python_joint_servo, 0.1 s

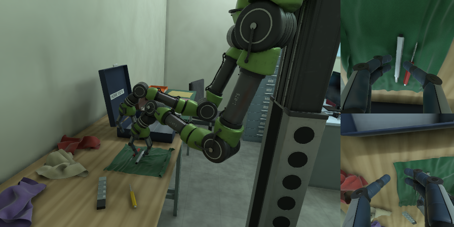R joints -7 14 96 -1 -70 -171, 611 -144 907, 0 9 -100, -100 -1 0, 30, tips 0 -24 145, 12 23 146, -12 23 147. L joints -36 7 96 -23 -70 -142, 499 -31 855, -1 -1 -100, 100 1 -1, 24, tips 0 21 145, 12 -20 146, -12 -20 147. Torso joints 663. Base. Camera 219 847 1356, 15 -94 -31, -98 -18 5
right.servo_j([-0.124, 0.242, 1.675, -0.011, -1.214, -2.991])
right.gripper.move(0.030)
right.move_thumb(0.000, -0.024, 0.145)
right.move_index(0.012, 0.023, 0.146)
right.move_middle(-0.012, 0.023, 0.147)
left.servo_j([-0.621, 0.128, 1.674, -0.398, -1.229, -2.486])
left.gripper.move(0.024)
left.move_thumb(0.000, 0.021, 0.145)
left.move_index(0.012, -0.020, 0.146)
left.move_middle(-0.012, -0.020, 0.147)
torso.move(0.663)
base.move(0.000, 0.000, 0.000)

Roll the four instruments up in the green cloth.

right.gripper.move(0.029)
right.move_middle(-0.012, 0.023, 0.146)
left.servo_j([-0.591, 0.093, 1.760, -0.394, -1.279, -2.503])
